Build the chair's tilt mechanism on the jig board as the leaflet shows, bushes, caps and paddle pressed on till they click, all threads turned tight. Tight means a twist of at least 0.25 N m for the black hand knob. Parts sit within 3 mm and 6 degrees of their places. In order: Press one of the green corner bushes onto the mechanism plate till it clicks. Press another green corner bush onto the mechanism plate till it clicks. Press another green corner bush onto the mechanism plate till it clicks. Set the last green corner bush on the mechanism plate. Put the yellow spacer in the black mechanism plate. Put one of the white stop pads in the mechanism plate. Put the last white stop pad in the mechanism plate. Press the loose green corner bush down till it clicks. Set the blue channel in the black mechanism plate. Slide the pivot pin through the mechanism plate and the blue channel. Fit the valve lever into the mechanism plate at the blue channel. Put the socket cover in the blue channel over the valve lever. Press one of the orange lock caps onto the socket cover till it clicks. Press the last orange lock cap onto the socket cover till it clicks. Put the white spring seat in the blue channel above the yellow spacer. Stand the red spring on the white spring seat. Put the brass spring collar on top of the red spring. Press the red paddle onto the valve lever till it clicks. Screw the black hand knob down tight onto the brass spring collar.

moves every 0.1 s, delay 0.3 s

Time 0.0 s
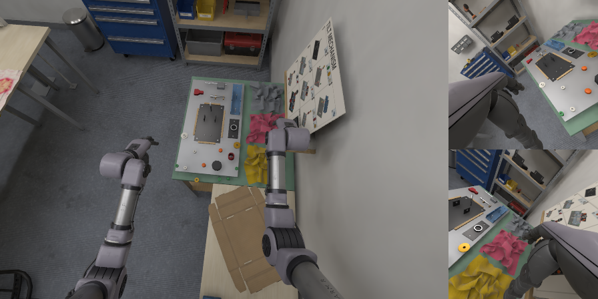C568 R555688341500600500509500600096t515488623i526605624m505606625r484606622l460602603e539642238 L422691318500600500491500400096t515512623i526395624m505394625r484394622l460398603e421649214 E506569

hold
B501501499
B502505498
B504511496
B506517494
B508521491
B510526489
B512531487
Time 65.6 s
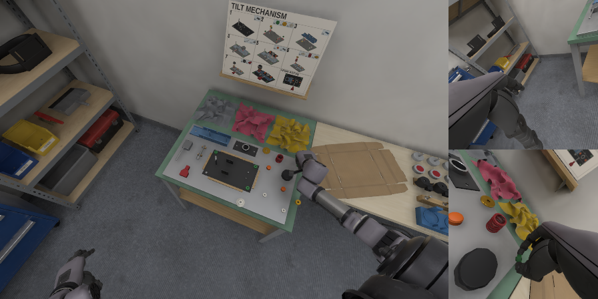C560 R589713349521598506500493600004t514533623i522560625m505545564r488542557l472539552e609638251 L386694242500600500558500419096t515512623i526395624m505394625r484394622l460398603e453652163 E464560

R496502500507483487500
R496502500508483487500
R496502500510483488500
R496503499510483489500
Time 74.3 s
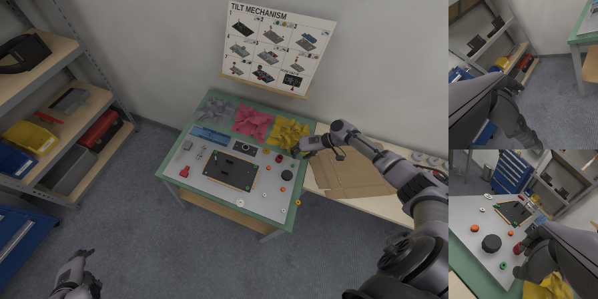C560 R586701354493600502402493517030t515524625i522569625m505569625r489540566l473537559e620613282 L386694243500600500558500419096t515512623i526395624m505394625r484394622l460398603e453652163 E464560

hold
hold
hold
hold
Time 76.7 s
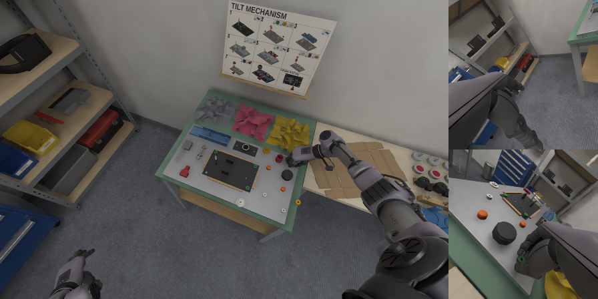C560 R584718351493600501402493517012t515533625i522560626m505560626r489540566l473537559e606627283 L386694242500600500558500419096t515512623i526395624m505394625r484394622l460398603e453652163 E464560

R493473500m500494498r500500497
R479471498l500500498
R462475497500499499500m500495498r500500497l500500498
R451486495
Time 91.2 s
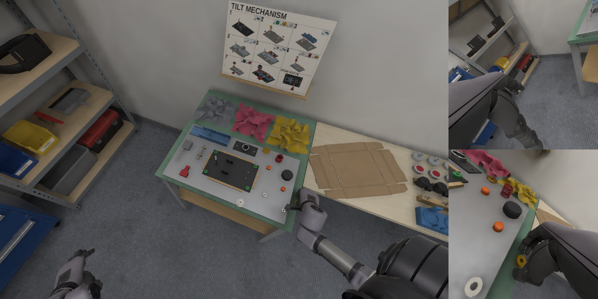C560 R583722307501600502541498591036t515521624i523572625m505572625r489540566l473537559e607638219 L386694242500600500558500419096t515512623i526395624m505394625r484394622l460398603e453652163 E464560

Rt501505499i500499500m500499500
Rt501510498i500496499m500497499r500500498l500500498
Rt502515495i500494498m500494497r500500497
Rt501514496l500500497
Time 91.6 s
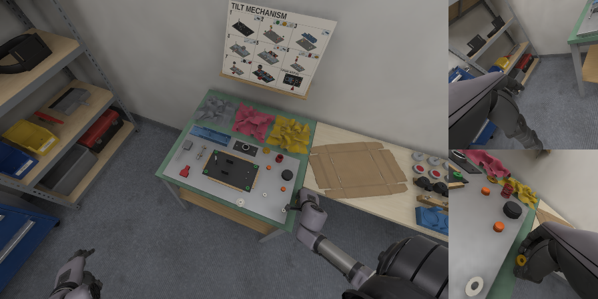C560 R583722307501600502541498591022t514527625i522565625m505565625r489540566l473537559e607638219 L386694242500600500558500419096t515512623i526395624m505394625r484394622l460398603e453652163 E464560

R499498501r500500497
R494488504500498500500t500506498i500497499m500495498r500500497l500500498
R486478508500496500500l500500498
R473478514500492500500r500500497l500500498
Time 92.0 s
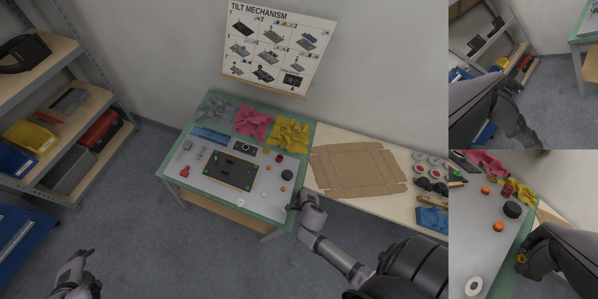C560 R583722307501600502541498591015t516533623i522562625m505564625r489540563l473537557e606638219 L386694242500600500558500419096t515512623i526395624m505394625r484394622l460398603e453652163 E464560

R460481519500488500500m500495499l500501498
R453484522500486500500
R455487522500486500500r500501498l500501498
R455488522500485500500
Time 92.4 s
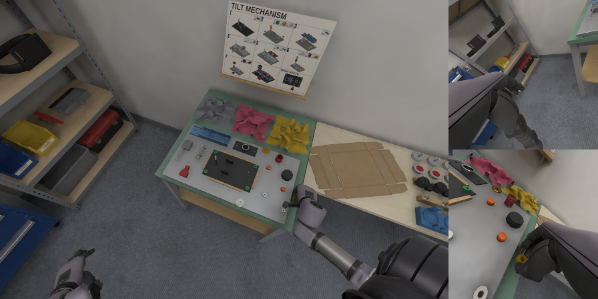C560 R577715311501600502535498594016t515532623i522562625m505564625r489540560l473537555e606639220 L386694242500600500558500419096t515512623i526395624m505394625r484394622l460398603e453652163 E464560

R454487523500485500500
R454487522500486500500r500501499l500501499
R454487522500485501500
R455488522500486501500
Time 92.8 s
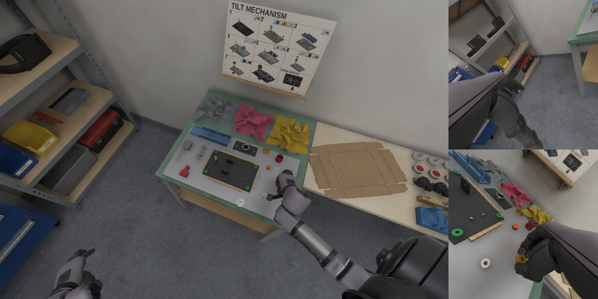C560 R557709320501600502514498599016t515532623i522562625m505564625r488541558l473539552e592647225 L386694242500600500558500419096t515512623i526395624m505394625r484394622l460398603e453652163 E464560

R455488523500486500500t500508498m500495498r500501499l500501499
R454488522500485500500
R455487521500485500500
R454487522500485500500t500509498
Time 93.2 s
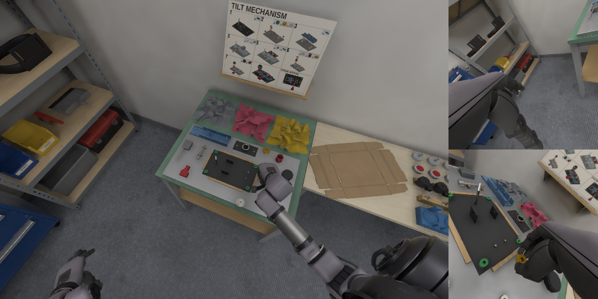C560 R537704330500600502493498600016t515532623i522562625m505564625r488542557l472540551e577652232 L386694242500600500558500419096t515512623i526395624m505394625r484394622l460398603e454652163 E464560

R454487523500486501500t500507498
R454487523500486501500
R456488522500486500500t500509498
R455489522500486500500t500510497i500496499m500494497
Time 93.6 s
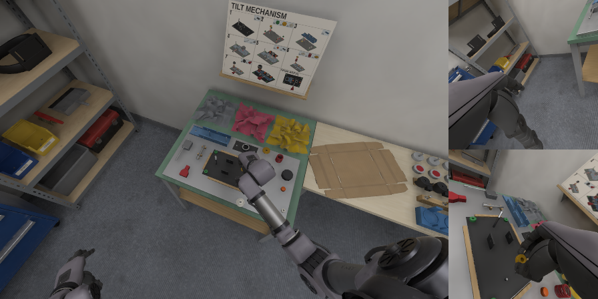C560 R517698340500600502471498596016t515532624i522562625m505564625r488543556l472540551e561654243 L386694242500600500558500419096t515512623i526395624m505394625r484394622l460398603e453652163 E464560

R458492521501487500500t501512497m500493497
R469500515501490501500
R481508509500494501500i500495499
R492508504500497500500
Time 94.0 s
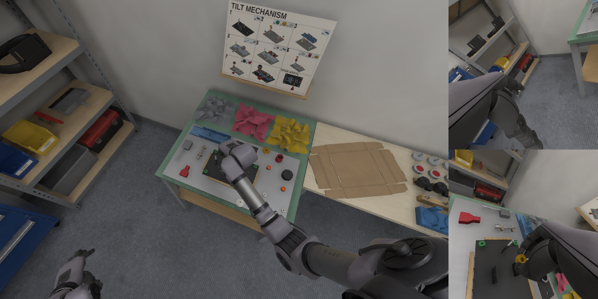C560 R497693349499600501451498587015t515532624i522562624m505564625r488543556l472540551e546651256 L386694242500600500558500419096t515512623i526395624m505394625r484394622l460398603e453652163 E464560

R497503501t500509497i500496499
Rt500507498i500498499m500495498
hold
Rt500508498
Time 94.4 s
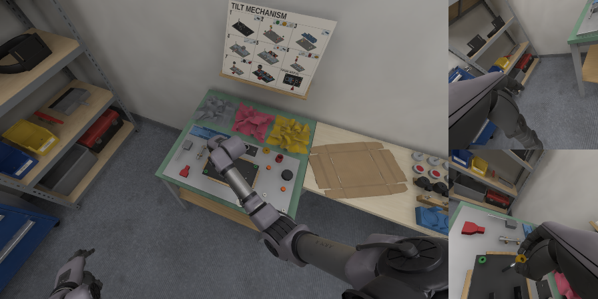C560 R487695354499600502442498581015t515532624i522562625m505564625r488543556l472540551e539648263 L386694242500600500558500419096t515512623i526395624m505394625r484394622l460398603e453652163 E464560

hold
hold
R501502499
R501503499
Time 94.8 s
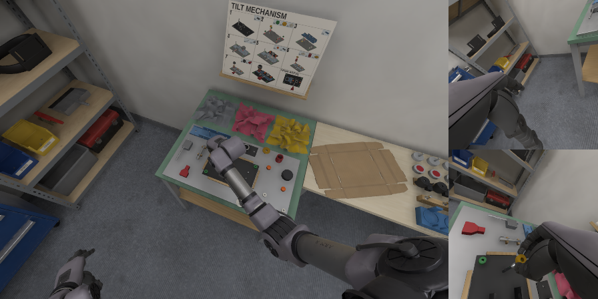C560 R487695354499600502442498581016t515532624i522562625m505564625r488543556l472540551e539648262 L386694242500600500558500419096t515512623i526395624m505394625r484394622l460398603e453652163 E464560

R501503499
R500503500
R500504500
R500503500
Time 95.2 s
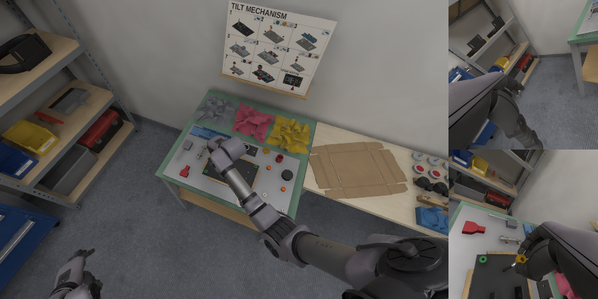C560 R487695354499600502442498581016t515532624i522562624m505564625r488543556l472540551e539648262 L386694242500600500558500419096t515512623i526395624m505394625r484394622l460398603e453652163 E464560

R500502500
hold
hold
hold
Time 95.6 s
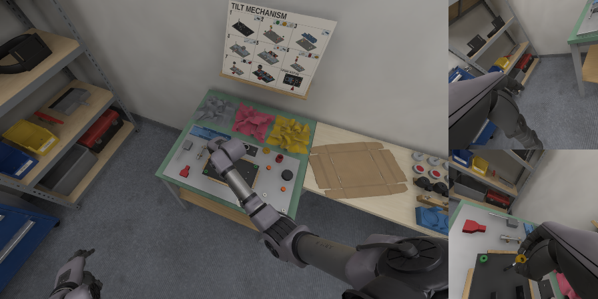C560 R487697354499600502442498581016t515532624i522562624m505564625r488543556l472540551e539648262 L386694242500600500558500419096t515512623i526395624m505394625r484394622l460398603e453652163 E464560

R500509500
R500519500
R500525500
R500527500
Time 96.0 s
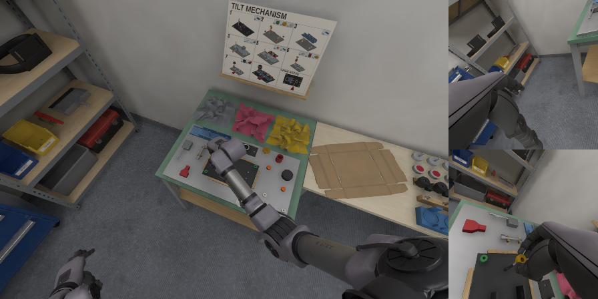C560 R487697354499600502442498581016t515532624i522562624m505564625r488543556l472540551e539648262 L386694242500600500558500419096t515512623i526395624m505394625r484394622l460398603e453652163 E464560

R500527500
R500526499
R500522500
R500517500
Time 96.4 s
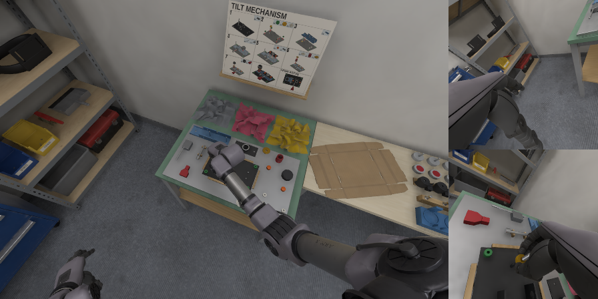C560 R487709354499600502442498581016t515532624i522562624m505564625r488543556l472540551e539648263 L386694242500600500558500419096t515512623i526395624m505394625r484394622l460398603e453652163 E464560

R500508500
hold
hold
Rt500504499i500499500m500497499
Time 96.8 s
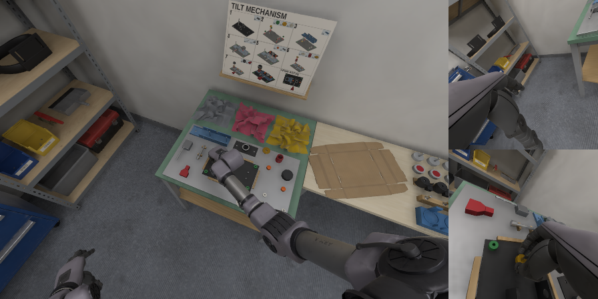C560 R487717354499600502442498581016t515532624i522562624m505564625r488543556l472540551e538647265 L386694242500600500558500419096t515512623i526395624m505394625r484394622l460398603e453652163 E464560

Rt500499500i500499500m500499500
Ri500501500m500501500
Rt500499500
Ri500502500m500501500
Rt500499500i500502500m500501500
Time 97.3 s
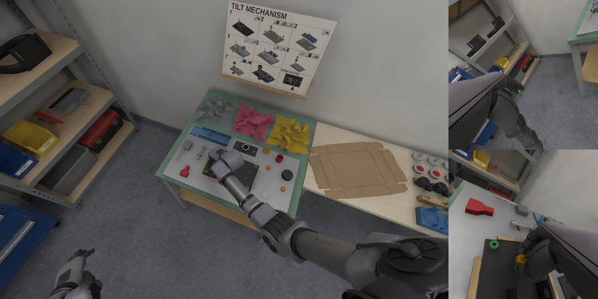C560 R487717354499600502442498581017t515531624i522562625m505564625r488543556l472540551e538647265 L386694242500600500558500419096t515512623i526395624m505394625r484394622l460398603e453652163 E464560

Rt500494500i500505500m500505500
Rt500491500i501506500m500506500r500498505l500499504
Rt500491500r500499505l501497505
Rt500493500i500503501m500501500r500500506l501498506
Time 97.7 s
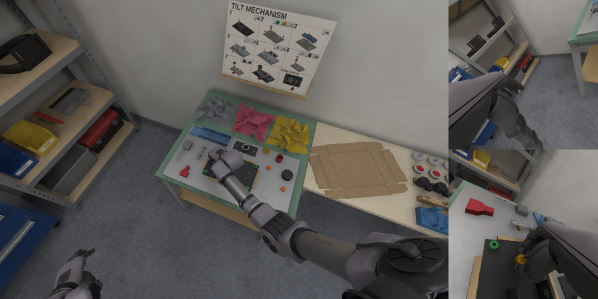C560 R487717354499600502442498581019t515530624i522564625m505566625r488543556l472540551e538647265 L386694242500600500558500419096t515512623i526395624m505394625r484394622l460398603e453652163 E464560

Rt500495500r500499505l500499505
Rr500499505
Rt500499500l500500502
hold
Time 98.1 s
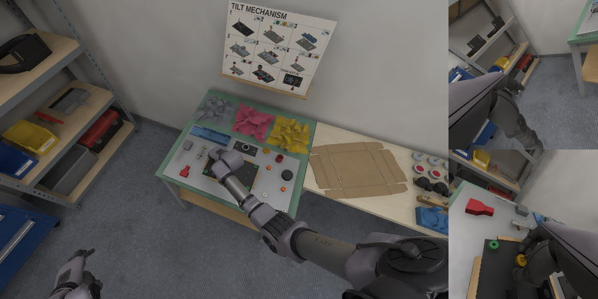C560 R487717354499600502442498581035t515521624i523570625m505571625r488542562l473538556e538647265 L386694242500600500558500419096t515512623i526395624m505394625r484394622l460398603e453652163 E464560

Rt501501501
R500492500t500503501i500499500m500499501l500500501
R500478500t500504500i500497500m500499500
R501464500t501516497i499492498m500493498r500500498l500500499
R502453499t500503500i500500499m500499500r500499500l500499500
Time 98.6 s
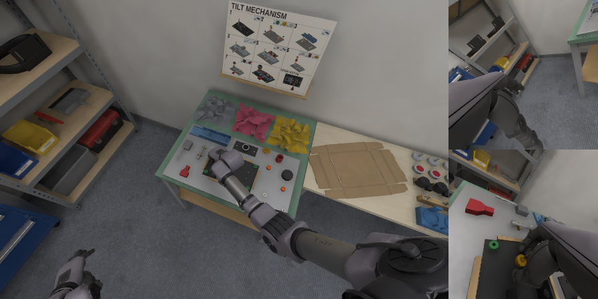C560 R487717354499600502442498581036t515519624i523570626m505570625r489541566l473538559e538647265 L386694242500600500558500419096t515512623i526395624m505394625r484394622l460398603e453652163 E464560

R510456493i500502500m500501500
R524468484r500500501l500500501
R537486476
R541503473t500499500
